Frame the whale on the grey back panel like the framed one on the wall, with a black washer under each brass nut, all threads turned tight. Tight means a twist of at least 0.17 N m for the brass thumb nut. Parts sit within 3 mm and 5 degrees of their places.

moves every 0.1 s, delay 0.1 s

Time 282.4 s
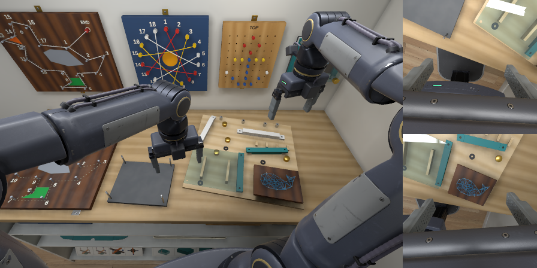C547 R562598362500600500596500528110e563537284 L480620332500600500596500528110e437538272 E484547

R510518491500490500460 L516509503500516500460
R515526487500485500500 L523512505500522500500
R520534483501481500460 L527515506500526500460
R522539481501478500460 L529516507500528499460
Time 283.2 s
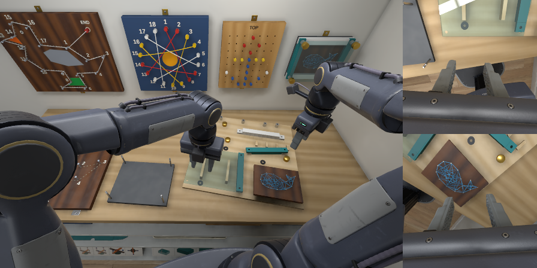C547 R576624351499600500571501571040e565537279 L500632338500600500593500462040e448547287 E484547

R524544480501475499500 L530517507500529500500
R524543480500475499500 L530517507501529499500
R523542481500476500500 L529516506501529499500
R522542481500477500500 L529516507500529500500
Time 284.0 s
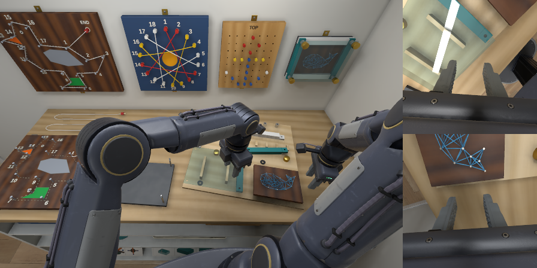C547 R593659338500600500520500598040e568541294 L525646344500600499534499406040e464564302 E484547

R499507499 L529517507501529500500
L529518506500528500500
L525523505500524499500
L518526504500518499500
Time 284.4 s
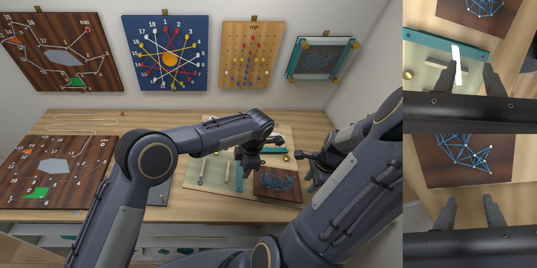C547 R593663338500600500519500598040e568542296 L537653347500600499494499400040e474576306 E484547

L509523502501511500500
L503516500501504500500
L500508499
hold
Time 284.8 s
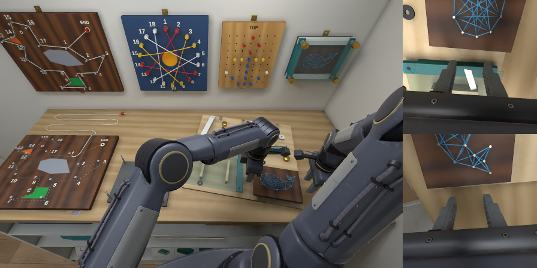C547 R593662338500600500519500598040e568542296 L541662348500600500480500402040e477581307 E484547

hold
hold
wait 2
R499498498 L499498498
hold
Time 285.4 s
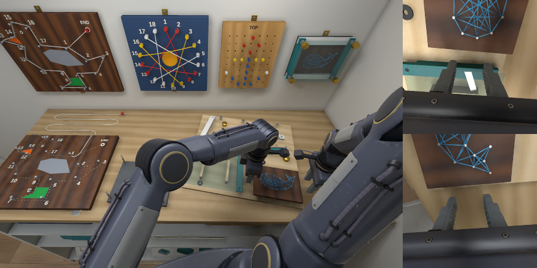C547 R593662338500600500519500598040e568542296 L541662348500600500481500402040e477581307 E484547

L499498498
R499499499
hold
R499500499
R497503499 L501503498
R496507499 L504507498500501500500
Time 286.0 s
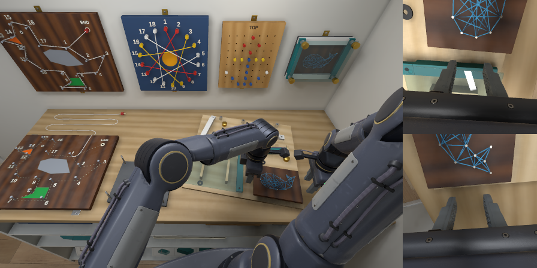C547 R593662338500600500519500598040e568542296 L541662348500600500481500402040e477581307 E484547

R495510500 L504511498
R495512499 L504512499
R495508499501500500500 L503509499
R495503500 L504503498
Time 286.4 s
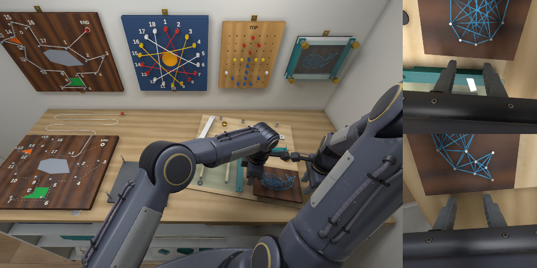C547 R591667338500600500519500598040e568544299 L542667348500600500480500402040e480585308 E484547

R495499500 L504499498
R494499500 L504499497
L503499498
hold
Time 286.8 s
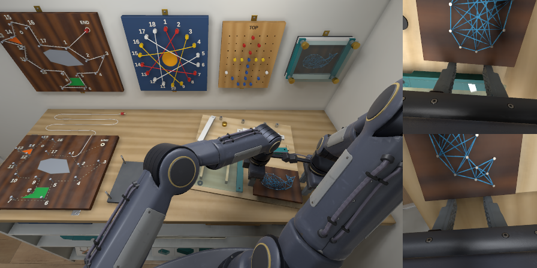C547 R590667338500600501520499598040e568544299 L543667348499600500480500402040e481585307 E484547

hold
R496492499500500501500 L504493497
R495485499 L503485497
R492475500 L501475497
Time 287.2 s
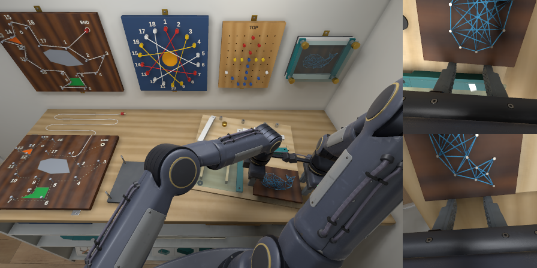C547 R590666338501600500520500598040e567542297 L544666348499600500480500402040e481584307 E484547

R487470500 L496470497
R473475501500499501500 L482474497500499498500
R458485502 L467483497
R447493503500498501500 L456492498e458477505
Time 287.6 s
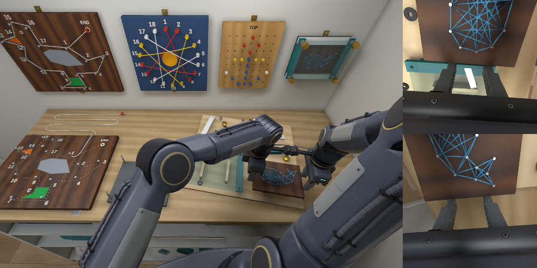C547 R584656339501600500519500598040e565539289 L537657348499600500481500402040e472575307 E484547

R444496503 L453496498499499499500
R445498503500498502500 L453498498499498499500
R444499503 L453498498
R444499502501498502500 L453498498500499498500
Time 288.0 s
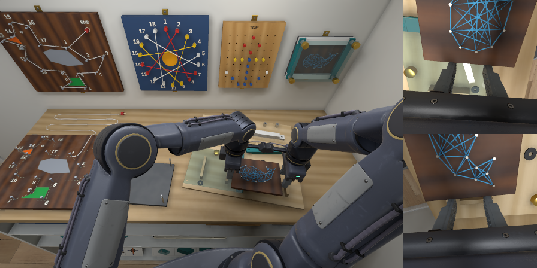C547 R564655340501600500517500599041e563538289 L517656348499600500483500401040e455567307 E484547

R443498502 L452498498500499498500
R444498502501498501500 L453498497500498499500
R444499503500498501500 L453498498
R444499503500498502500 L453498498500498499500
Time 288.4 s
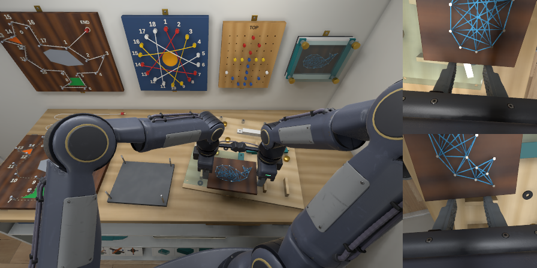C547 R543655341502600500515500599041e558538293 L496656349499600500485500401040e440561304 E484547

R443498503 L452499498
R443498503501498502500e475501517 L452499498
R443498503e472502517 L453498499500499499500
R443498503501498502500e471503516 L453498499500498499500
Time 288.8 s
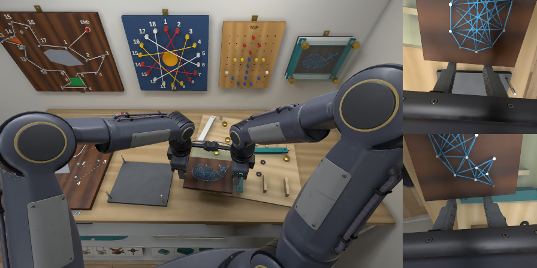C547 R522656343501600500513500599041e549539300 L475656349499600500487500401041e426558299 E484547

R444498503 L453499499
R442498503500498502500 L452499499500498498500
R443498503 L453498499
R443498503501498502500 L453498499500498499500
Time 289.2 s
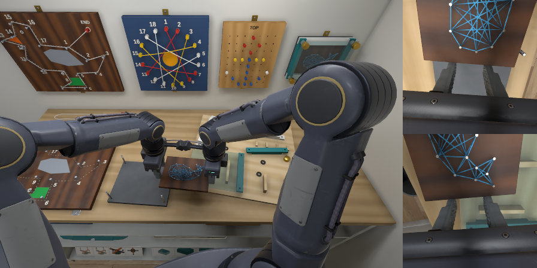C547 R501656344501600499511501599041e537541306 L454656349499600500489500401041e415557293 E484547

R444498503501498502500 L453499499
R442498503501498502500 L452499499500498499500
R442498503 L452499499
R445498502501498502500 L455499499500499499500
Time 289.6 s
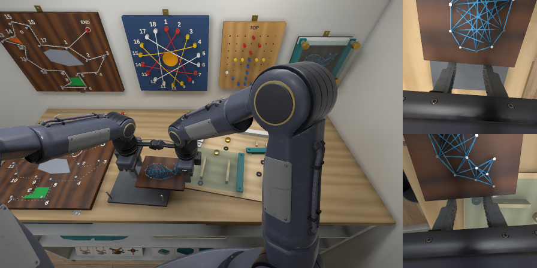C547 R481656346502600500509500600040e524545310 L433656350499600500491500400041e406556287 E484547

R450499502 L460500499500499499500
R462501501 L472501499
R476503501 L486503499
R487502500 L497502499
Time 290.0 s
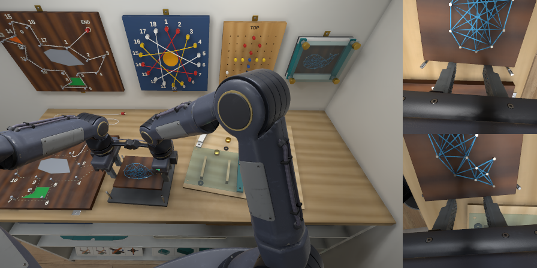C547 R465657346502600500507500600041e514549313 L417656350499600500493500400041e401558284 E484547

hold
hold
hold
R496502501 L506504500
R497508502 L507509502
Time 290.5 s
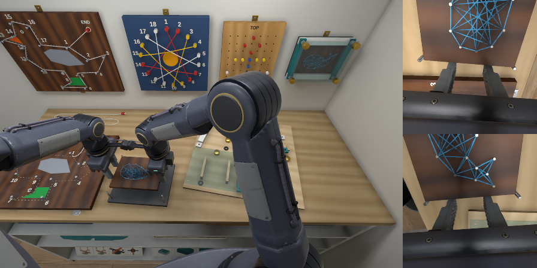C547 R463657347501600500507500600041e513549313 L416657350499600500493500400041e400558284 E484547

R497517502 L507518501
R497523500 L507524500
R496525499 L506526499e495516513
R496521500 L506523499
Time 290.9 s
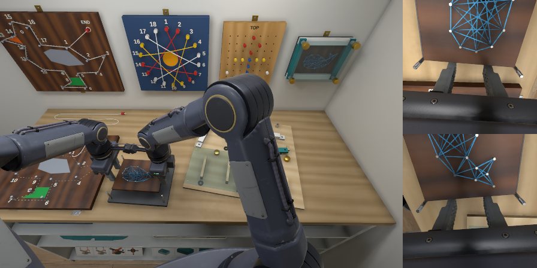C547 R464665347501600500507500600040e510553316 L416665351499600500493500400041e399562289 E484547

R496515500 L506516499
R496509499 L506509499
L506504499
hold
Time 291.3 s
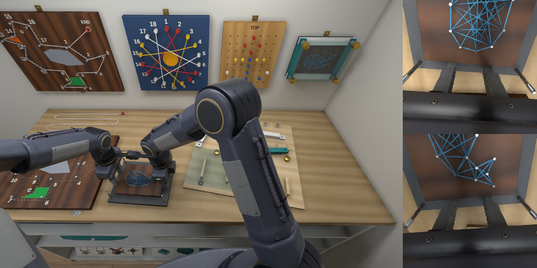C547 R464672347501600500507500600040e508555318 L416671350499600500493500400041e399565291 E484547

hold
hold
R496500500 L506500500
R496501501 L506501500
L506501500
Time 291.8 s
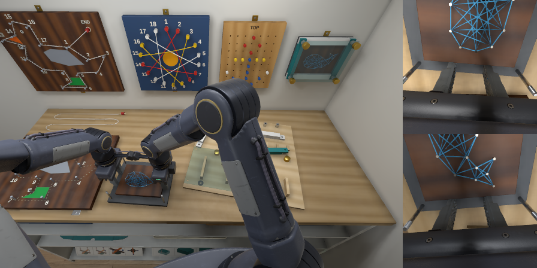C547 R464672347501600500507500600040e508556318 L416672351499600500493500400041e399565291 E484547

R496499500
hold
hold
R500498499 L502499499
R504496499 L498497500
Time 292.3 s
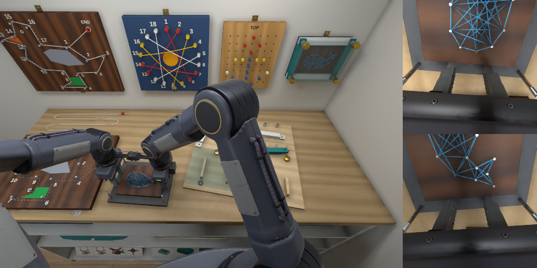C547 R464673347501600500507500600040e508556318 L416672351499600500493500400041e399565291 E484547

R506486499 L496487500
R505474499 L497475499
R503461499 L500462499
R507457500 L505457500
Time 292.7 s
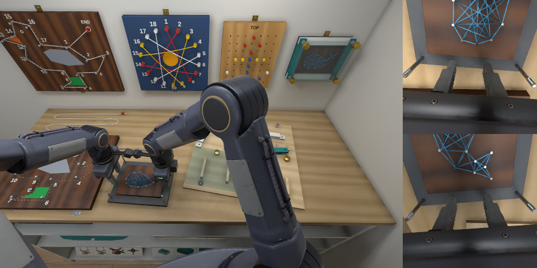C547 R465665347500600501507499600040e513551315 L415666351500600500492500400040e398562287 E484547

R524468502500501500500 L522467505500501500500
R544484504500502500500 L542483510500503500500
R557495505499503500500 L554495513499503500500
R557499505500503500500e533490493 L556498513499503500500
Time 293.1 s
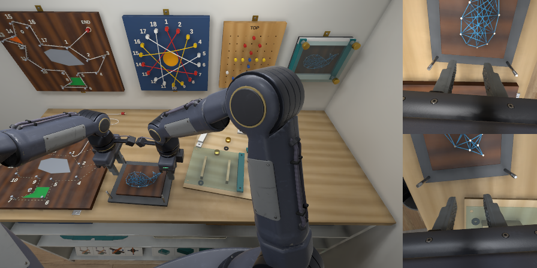C547 R477654348500600501509499600040e527544311 L426655354500600500490500401040e405559290 E484547

R557500505500503500500e531491491 L555499514500503500500
R557499504 L555499513501503500500
R558499504500502500500 L556500513501503500500
R558499505500503499500 L557499513500503500500
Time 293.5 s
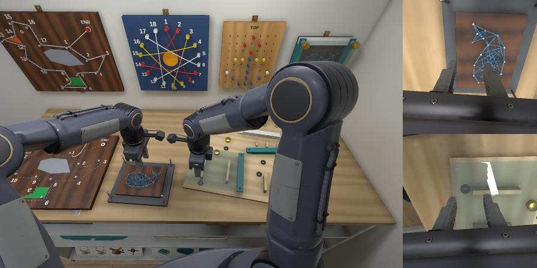C547 R500654350499600500512500599040e540541307 L448654359500600500486500401040e416562299 E484547

R558500505500503499500 L557500513500503500500
R557500504500502499500 L553501513500502500500
R558499504500502500500 L545510510500502500500
R556501504500503500500 L535519508501502500500
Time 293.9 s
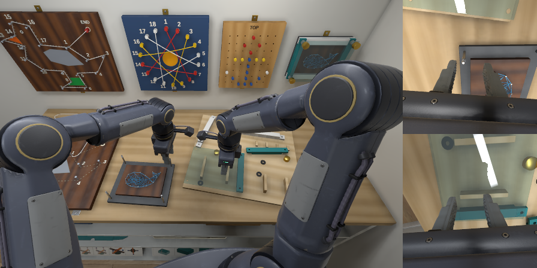C547 R524654352500600500516500599040e551540303 L471655365500600499482499402040e430567307 E484547

R548510504 L519522504
R535519503500502499500 L507516501
R520520501 L500508499500500499500
R507516500 L499502499
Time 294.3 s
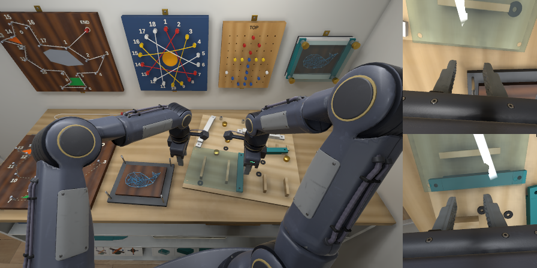C547 R542660354500600500519500598040e555542305 L478663367499600500481500402040e434571311 E484547

R500508499
hold
R499499499501500500500
hold
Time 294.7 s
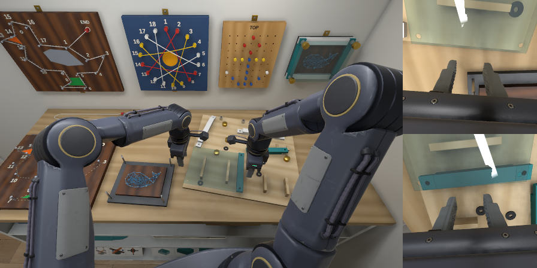C547 R542663354500600500519500598040e555543306 L478663367500600500481500402040e434572311 E484547

hold
R499504499 L502503499
R498509499 L505508499
R497512500 L506512499
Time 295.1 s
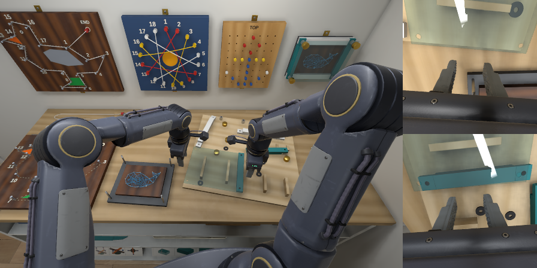C547 R542664354500600500519500598040e555544308 L479664367500600500481500402040e435573311 E484547

R496511500 L505513499
R495507500 L505508498
R494502500 L505503498
R494499500500500500500 L505499498
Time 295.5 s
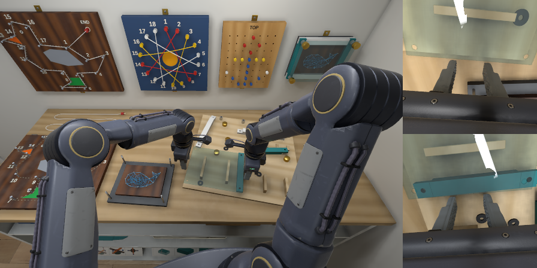C547 R541668355500600500519500598040e553545311 L481668366500600500481500402040e436574312 E484547

R495499500 L504499498
R494499500
hold
hold
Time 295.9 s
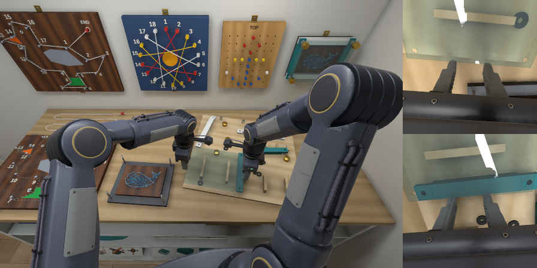C547 R540668355501600500519500598040e552545312 L481668367499600500481500402041e437574313 E484547

R495493500 L505493498
R496486499 L506486497
R505478497 L515478495
R516477493 L526477491
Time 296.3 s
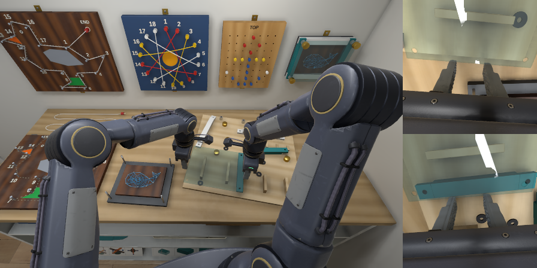C547 R541665354501600500519500598040e554543307 L482665366499600500481500402041e438572311 E484547

R530484490 L540484487
R540493487 L550492484
R545498485 L555497483
R546498485 L556498483
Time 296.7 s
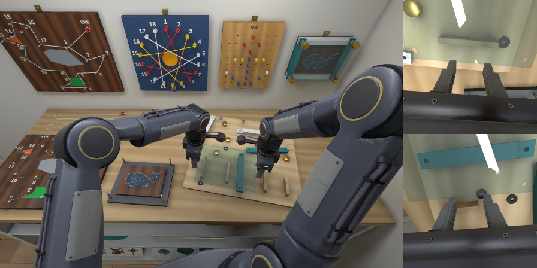C547 R555660350501600500519500598040e561541299 L496660362498600500481499402041e448571311 E484547

R546498484 L556498482e533509501
R546498484 L556498482
R546499485 L555498482
R546499485 L555498482
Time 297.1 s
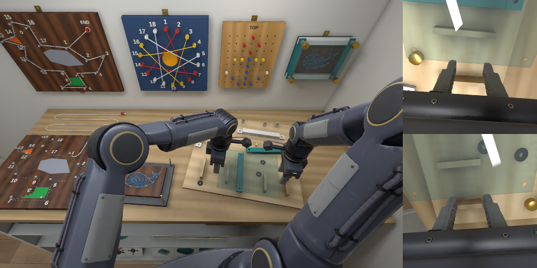C547 R576660344501600500519500598041e566541295 L517661356498600500481499402041e462575310 E484547

R546498485 L555498482
R545499485 L554499482
R538505486 L548504484
R530512489500500501500 L539511486
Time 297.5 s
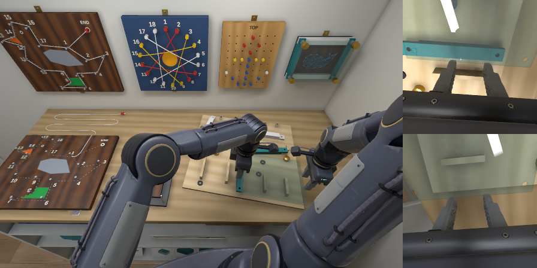C547 R596660338501600500519500598041e570542294 L537661350498600500481499402041e477581308 E484547

R514516494 L523515491
R502516497 L512516495
R496512500 L505511497
R495508500 L504507497
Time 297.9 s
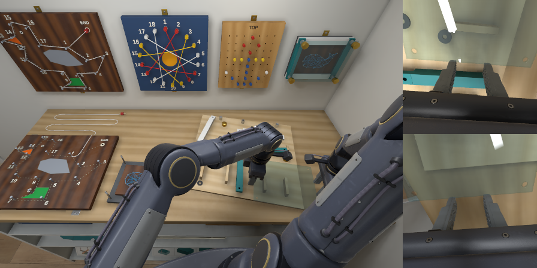C547 R602667336501600500519500598041e573546299 L543667348498600500481499402041e481586307 E484547

L504502497
R495500499
hold
hold
R499499498500500501493 L499499498
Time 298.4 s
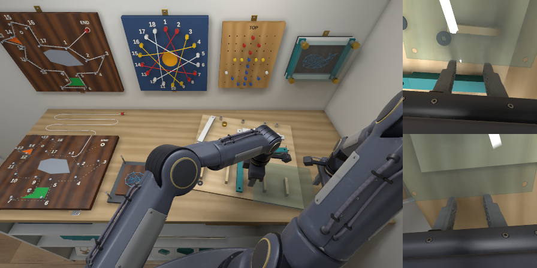C547 R602668336501600500519500598041e573546300 L544669348499600500481499402041e481586307 E484547

R503497498 L496497498
R505486498 L494486499
R503473500 L495472500
R497465508 L497458500
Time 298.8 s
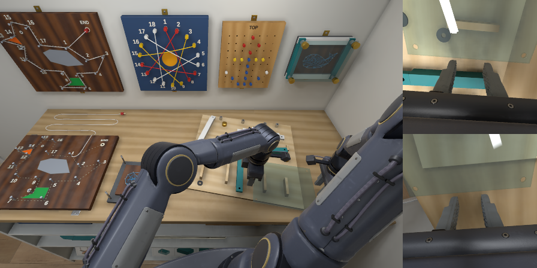C547 R604663336500600500519500598034e572544296 L542663348500600500481500402040e478582307 E484547

R492468520 L499452499
R487479537 L499448499
R483491549 L500446499
R480499555 L500447499
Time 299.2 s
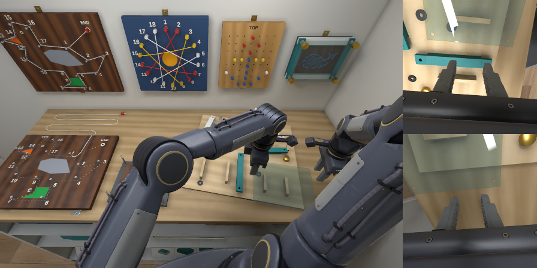C547 R599654350500600500519500598034e570544298 L542643348500600500481500402040e478575304 E484547

R480500555e494516537 L497449497500499500500
R480499554e492518537 L487457491500495500500
R481499554e492520536 L474468485500490500500
R481499555e492523537 L461482479500484501500
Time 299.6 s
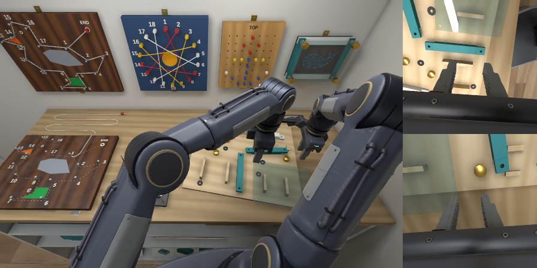C547 R592655373500600499519501598034e567551313 L537625345501600500488500401040e473566299 E484547

R481499554501501500500 L452494474500480501500e450464488
R481499554 L448499470500478500500
R481500554 L447499469500477500500
R483507547 L448499469499477500500
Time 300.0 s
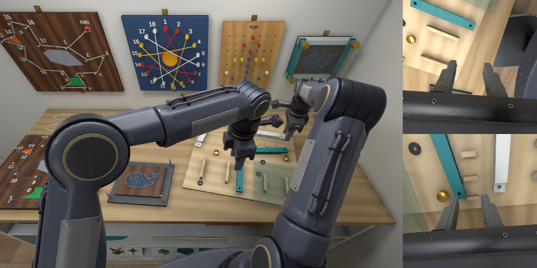C547 R584655396500600500520500598034e564563328 L517623334500600501518501402040e452551292 E484547

R487514538 L448500470499478500500
R492516524 L447500470500478500500
R497514509 L448499470500478500500
R500508501 L447499469499478501500
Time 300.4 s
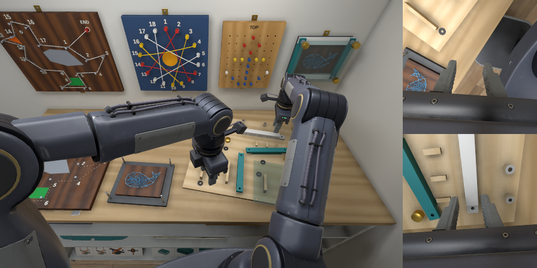C547 R580661407500600500520500598034e562574336 L496624322501600501548500412040e435541277 E484547

L448499470499478501500
L447499471499478500500
L448499471500478500500
L448500470500478500500
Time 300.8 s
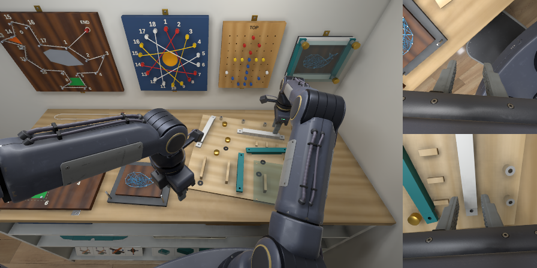C547 R581662408500600500520500598034e562574337 L474623311501600500573500432040e422536259 E484547

L448500470500478501500
L447499470499478501500
L447499471499478500500
L448499470500478500500
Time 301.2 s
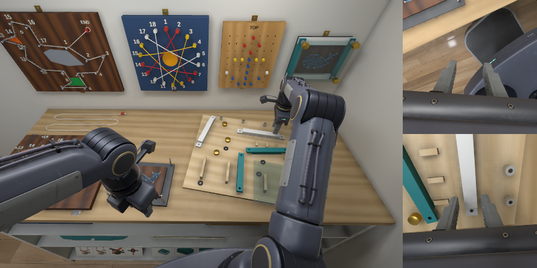C547 R581662408500600500520500598034e562574337 L453624299501600500591499459040e415536236 E484547

L450499471500478501500
L452499473500480501500
L458499477499483501500
L470499483499488500500
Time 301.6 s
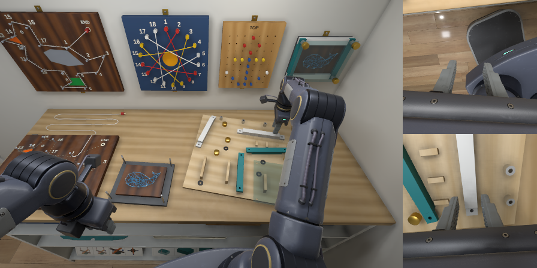C547 R581662408500600500520500598034e562574337 L434623289500600500599500486040e414539217 E484547

L481500489500492500500
L491500495500496501500
hold
L499499500
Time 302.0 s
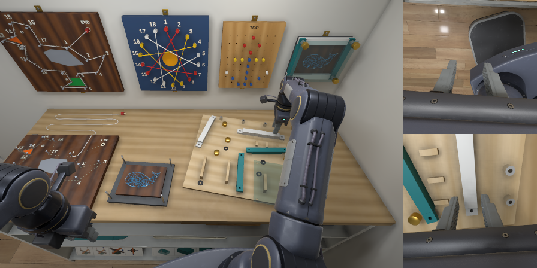C547 R581662408500600500520500598034e562574337 L429624286500600500600500494040e415540213 E484547

hold
R499500499
R498503499
R497508499
